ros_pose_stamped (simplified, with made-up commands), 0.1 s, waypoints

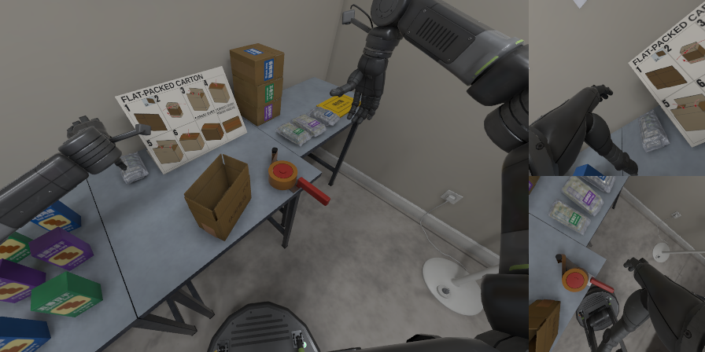R 544 -262 1100, -33 58 -75, 37 -65 -67, 96, tips 15 -36 106, 21 130 107, 4 130 108, -12 130 104, -31 125 84. L 573 389 1007, 41 29 -87, -70 -51 -50, 96, tips 15 27 114, 21 -121 115, 4 -121 116, -12 -121 112, -28 -118 91. Base. Head -6 46. Camera 95 -8 1373, 66 -7 -75, -11 -99 1
right_pose: {position: {x: 0.5438, y: -0.2622, z: 1.0999}, orientation: {x: -0.904, y: -0.238, z: 0.093, w: 0.344}}
right_gripper: {position: 0.0960}
right_thumb: {thumb_x: 0.0151, thumb_y: -0.0365, thumb_z: 0.1059}
right_index: {index_x: 0.0212, index_y: 0.1296, index_z: 0.1068}
right_middle: {middle_x: 0.0041, middle_y: 0.1299, middle_z: 0.1078}
right_ring: {ring_x: -0.0125, ring_y: 0.1305, ring_z: 0.1042}
right_little: {little_x: -0.0309, little_y: 0.1246, little_z: 0.0837}
left_pose: {position: {x: 0.5726, y: 0.3893, z: 1.0069}, orientation: {x: -0.860, y: 0.439, z: -0.118, w: 0.231}}
left_gripper: {position: 0.0960}
left_thumb: {thumb_x: 0.0153, thumb_y: 0.0274, thumb_z: 0.1144}
left_index: {index_x: 0.0213, index_y: -0.1209, index_z: 0.1148}
left_middle: {middle_x: 0.0039, middle_y: -0.1212, middle_z: 0.1159}
left_ring: {ring_x: -0.0123, ring_y: -0.1215, ring_z: 0.1122}
left_little: {little_x: -0.0285, little_y: -0.1181, little_z: 0.0910}
base: {forward: 0.0000, left: 0.0000, turn_left: 0.000}
head: {pan: -0.106, tilt: 0.801}

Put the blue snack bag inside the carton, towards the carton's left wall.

right_pose: {position: {x: 0.5442, y: -0.2625, z: 1.0996}, orientation: {x: -0.903, y: -0.238, z: 0.093, w: 0.345}}
right_thumb: {thumb_x: 0.0146, thumb_y: -0.0368, thumb_z: 0.1058}
right_index: {index_x: 0.0213, index_y: 0.1298, index_z: 0.1067}
right_middle: {middle_x: 0.0041, middle_y: 0.1301, middle_z: 0.1077}
right_ring: {ring_x: -0.0124, ring_y: 0.1304, ring_z: 0.1046}
right_little: {little_x: -0.0305, little_y: 0.1250, little_z: 0.0834}
left_pose: {position: {x: 0.6005, y: 0.4026, z: 0.9843}, orientation: {x: -0.860, y: 0.439, z: -0.118, w: 0.231}}
left_thumb: {thumb_x: 0.0153, thumb_y: 0.0174, thumb_z: 0.1204}
left_index: {index_x: 0.0213, index_y: -0.1099, index_z: 0.1218}
left_middle: {middle_x: 0.0039, middle_y: -0.1112, middle_z: 0.1229}
left_ring: {ring_x: -0.0123, ring_y: -0.1115, ring_z: 0.1192}
left_little: {little_x: -0.0285, little_y: -0.1111, little_z: 0.0979}
base: {forward: 0.0000, left: -0.0002, turn_left: 0.000}
head: {pan: -0.113, tilt: 0.801}
